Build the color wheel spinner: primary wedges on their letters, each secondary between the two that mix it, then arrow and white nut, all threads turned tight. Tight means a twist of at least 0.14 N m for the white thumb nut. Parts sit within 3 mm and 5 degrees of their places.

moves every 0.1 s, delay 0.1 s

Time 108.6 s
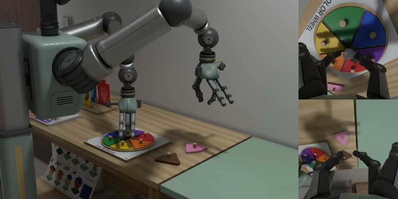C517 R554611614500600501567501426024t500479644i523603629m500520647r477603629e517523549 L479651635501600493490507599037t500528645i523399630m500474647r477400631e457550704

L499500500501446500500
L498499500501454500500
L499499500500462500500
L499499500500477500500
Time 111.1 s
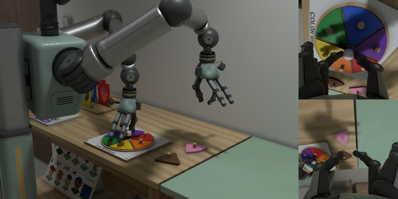C517 R554611614500600501567501426024t500479644i523603629m500520647r477603629e517523549 L479652635496600494557507582021t500521644i523411640m500482646r477410639e458547702

L499499500500554500500
L499499500499554500500i500503501r500505503e503486485
L499499501499555500500i500505502r500506503
L499499501499554499500i500506503
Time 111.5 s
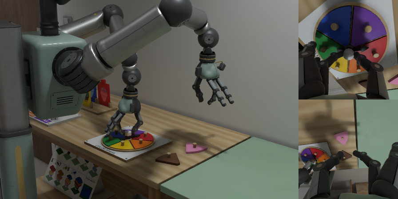C517 R554611614500600501567501426024t500479644i523603629m500520647r477603629e517523549 L479652635493600499599507514021t500521644i523416642m500482646r477416643e459541695

L499499500500554499500
L499499500500554500500e501485482
L499499501500553500500
L498498501499553500500
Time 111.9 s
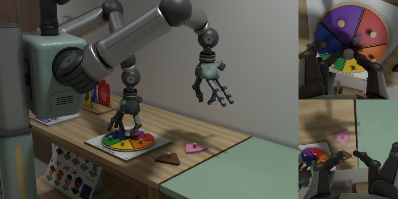C517 R554611614500600501567501426024t500479644i523603629m500520647r477603629e518523549 L479652635494600505578507438021t500521644i523422645m500482646r477421645e460535688

L498499501499554500500e497485486
L498499501499554500500
L498498500500554499500
L498499500500555499500
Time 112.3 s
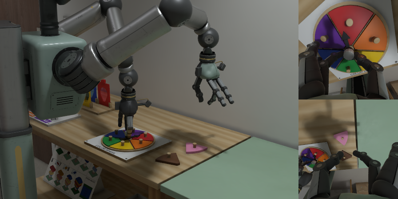C517 R554611614500600501567501426024t500479644i523603629m500520647r477603629e517523549 L479652635499600507510507401021t500522645i523422645m500483646r477421645e459528681

L498499500499555500500
L498499501499554500500e494488493
L498499501500553500500
L498499500500547500500
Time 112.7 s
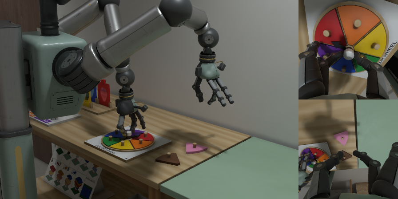C517 R554611614500600501567501426024t500479644i523603629m500520647r477603629e517523549 L479652635505600505434507425021t500522645i523422645m500483646r477421645e457523678

L498498500499539500500
L498498501499523500500
hold
hold
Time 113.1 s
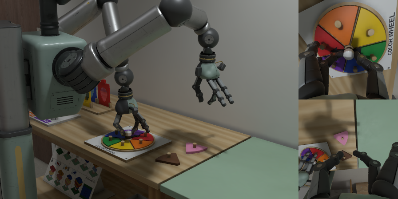C517 R554611614500600501567501426024t500479644i523603629m500520647r477603629e517523549 L479652635506600502408507462021t500521645i523422645m500483646r477421645e455521677

hold
Lt500493498m500510497r500501500
L498499501500498500500t500501500m500501500r500501500
Lm500499500r500499500
L499499500500497500500t500501500r500499500
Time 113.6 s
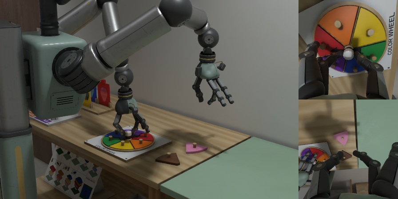C517 R554611614500600501567501426024t500479644i523603629m500520647r477603629e517523549 L479652635506600502408507462023t500522645i523422645m500481647r477422645e455521677

L499499500500488500500t500501500m500500499
L499499500500476500500t500501500m500500499
L499499500501461500500t500505500i500498499m500495500r500499499e504506501
L499499500501450500500t500506500i500487493m500492500r500488493
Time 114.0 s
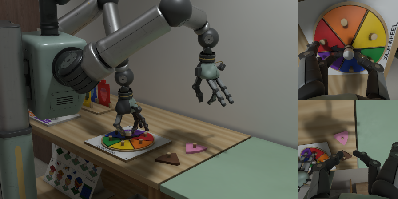C517 R554611614500600501567501426024t500479644i523603629m500520647r477603629e517523549 L479652635505600504421507440026t500524645i523422645m500480647r477421645e455522677

L499499500501444500500t500506500i500484491m500493500r500486492
L499500501500443500500t500503500i500484490m500496500r500484490e506512508
L499500500500444500500t500501500i500487491m500499500r500487491
L499500500501443500500t500499500i500490492r500490492
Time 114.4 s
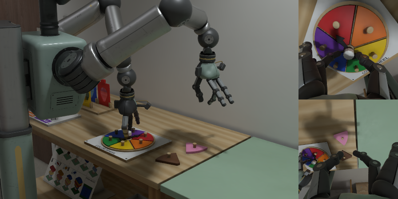C517 R554611614500600501567501426024t500479644i523603629m500520647r477603629e517523549 L479652635501600507491507401038t500529645i523406636m500473647r477406636e458526679

L499499500501444500500
L499499501501443500500
L499499501500444500500i500496497r500497497e501514515
L499500500500444500500
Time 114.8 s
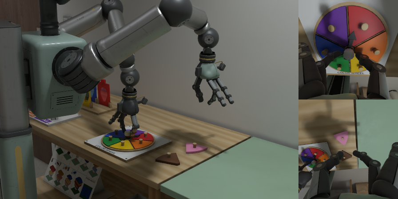C517 R554611614500600501567501426024t500479644i523603629m500520647r477603629e518523549 L479652635495600505568507427037t500528645i523401632m500473647r477401632e459532685

L499500500501443500500i500497497
L499500500501443500500
L499499500500444500500e497514517
L498499500500444500500
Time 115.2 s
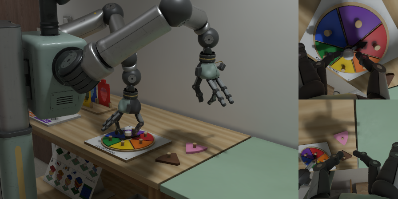C517 R554611614500600501567501426024t500479644i523603629m500520647r477603629e518523549 L479652635493600500600507504037t500528645i523397629m500473647r477400632e460539693

L498499500501444500500
L499499500501443500500
L499499500500444500500e496511514
L498500501500443500500
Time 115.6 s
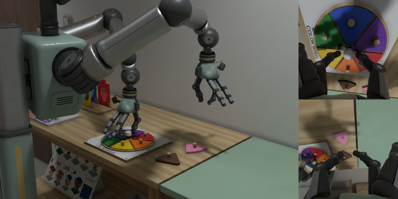C517 R554611614500600501567501426024t500479644i523603629m500520647r477603629e517523549 L479652635496600495564507577037t500528645i523397629m500473647r477400632e458545700

L498500500500443500500
L499500500500444501500
L499499500500444501500e499509505
L499499500501446500500
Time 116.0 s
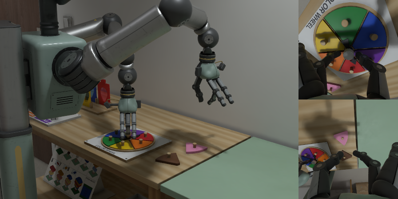C517 R554611614500600501567501426024t500479644i523603629m500520647r477603629e517523549 L479652635501600493484507598037t500528645i523397629m500473647r477400632e457551704

L499499500501452500500
L498499500500461500500
L499499501500477500500
hold
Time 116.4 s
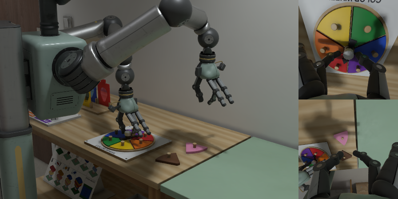C517 R554611614500600501567501426024t500479644i523603629m500520647r477603629e517523549 L479652635505600495428507569037t500528645i523397629m500473647r477400632e457553705

hold
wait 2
Lt500496500m500504500r500497497
L499499499t500495500m500505500
Lt500495500m500505500
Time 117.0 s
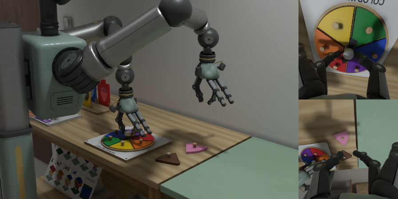C517 R554611614500600501567501426024t500479644i523603629m500520647r477603629e517523549 L479652635505600495426507567034t500527645i523397629m500475647r477401632e458554705

Lt500495500m500505500
Lt500495500m500505500
L498500500500503499500t500500499m500505500
L499500500500513499500t500501500m500505500e499496500
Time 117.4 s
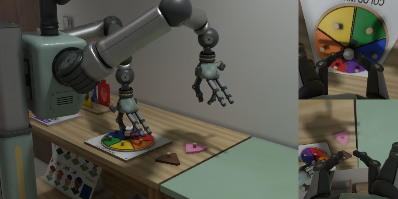C517 R554611614500600501567501426024t500479644i523603629m500520647r477603629e517523549 L479652635505600495426507567025t500523645i523397629m500480647r477401632e458554705

L499500500500526500500t500496499m500505498
L499499500500541500500t500488497i500505504m500515494r500499499
L499499500500552500500t500482494i500506505m500524489r500502502e499492499
L499499501499557500500t500481493i500506505m500525488r500505504
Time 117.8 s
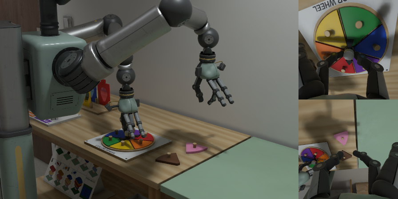C517 R554611614500600501567501426024t500479644i523603629m500520647r477603629e517523549 L479652635503600494465507593021t500522645i523399631m500483646r477402633e457552704

L499499500499559500500t500481493i500506505m500526488r500506505
L499498500499559499500i500506505r500506504e501487491
L499498499500559499500t500482493i500507505r500505503
L499498499500558500500i500507504r500503502
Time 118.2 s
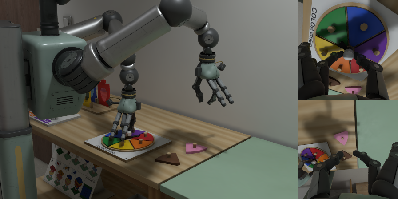C517 R554611614500600501567501426024t500479644i523603629m500520647r477603629e517523549 L479652635497600494549507587020t500520645i523406636m500483646r477409639e458547702

L499498499499559500500i500507504e504487484
L499498499499558500500i500507504
L499498499499559500500i500507504r500498498
L499498499499558500500i500507504e502484482
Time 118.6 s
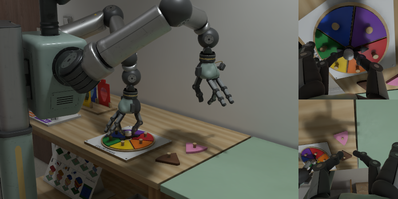C517 R554611614500600501567501426024t500479644i523603629m500520647r477603629e517523549 L479652635493600499598507518020t500520645i523415641m500483646r477413642e459541695

L499498499499558500500
L498498499500559499500i500504502
L498498500500559499500e499484482
L498498500499558500500
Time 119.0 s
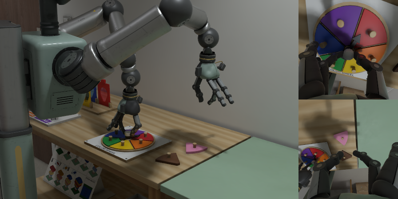C517 R554611614500600501567501426024t500479644i523603629m500520647r477603629e517523549 L479652635495600505577507436020t500520645i523421645m500483646r477416643e460535687

L498498500499556500500
L498498500500547500500e498489488
L498498500500536500500
L498498500500531500500
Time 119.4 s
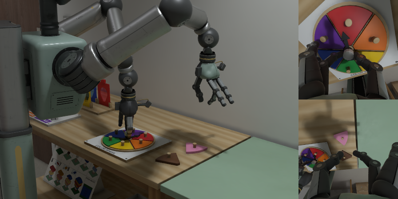C517 R554611614500600501567501426024t500479644i523603629m500520647r477603629e517523549 L479652635499600507513507401020t500520645i523421645m500483646r477417643e459529681

L498498500500529500500
L498498501500518500500e498494496
hold
hold
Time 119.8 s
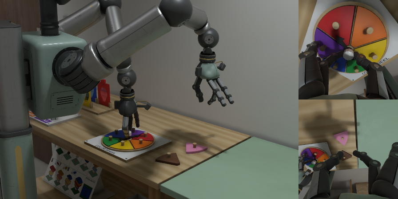C517 R554611614500600501567501426024t500479644i523603629m500520647r477603629e517523549 L479652635502600507479507402020t500520645i523421645m500483646r477417643e458526679

hold
hold
L498498500500509500500
L498498501500517500500
L498498501500520500500
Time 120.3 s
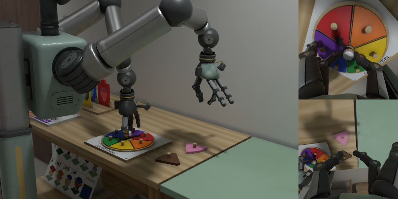C517 R554611614500600501567501426024t500479644i523603629m500520647r477603629e518523549 L479652635502600507471507405020t500520645i523421645m500483646r477417643e458526678

L498498501500520500500
L498498501499517500500
L499499501499512500500
L499499500500507499500
